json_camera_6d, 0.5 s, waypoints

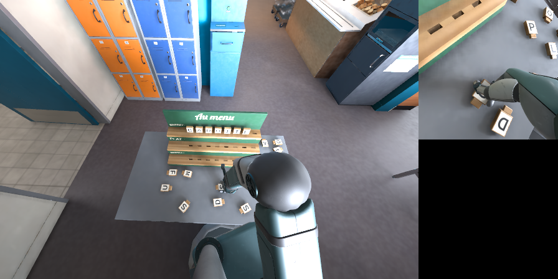R 63 284 791, -60 42 68, 80 33 50, 0, tips 55 58 111, 21 42 63, 5 42 113. Base. Head 70 58. Camera 828, 0 -54 -84
{"arm": {"position": [0.063, 0.284, 0.791], "rotation": [0.017, -0.847, 0.532, 0.798, 0.332, 0.503], "gripper": 0.000, "thumb": [0.055, 0.058, 0.111], "index": [0.021, 0.042, 0.063], "middle": [0.005, 0.042, 0.113]}, "base": [0.000, 0.000, 0.000], "head": [1.220, 1.005]}

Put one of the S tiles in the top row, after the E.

{"arm": {"position": [0.063, 0.282, 0.785], "rotation": [0.026, -0.841, 0.541, 0.798, 0.343, 0.495], "gripper": 0.000, "thumb": [0.049, 0.063, 0.109], "index": [0.021, 0.042, 0.064], "middle": [0.005, 0.044, 0.114]}, "base": [0.000, 0.000, 0.000], "head": [1.218, 1.005]}
